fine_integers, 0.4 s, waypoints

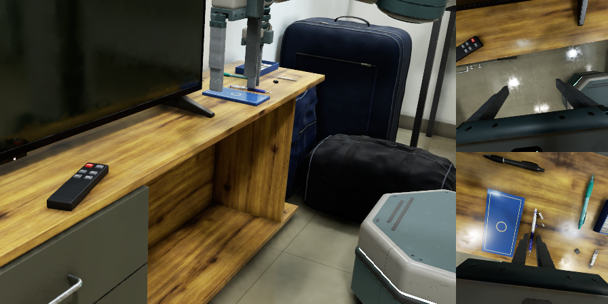R 663 76 27, 0 0 -100, 11 -99 0, 20. L 456 598 178, 0 0 -100, 0 -100 0, 128. Base. Camera -54 1576 453, 43 -82 -37, -87 -48 6
66327,7608,2655,-31365,-1727,36,2000,45631,59767,17778,31394,2,-38,12800,0,0,0

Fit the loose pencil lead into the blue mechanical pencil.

66294,7633,1196,-31356,-1905,24,2000,45637,59761,17776,31409,2,-22,12800,-9,-13,0
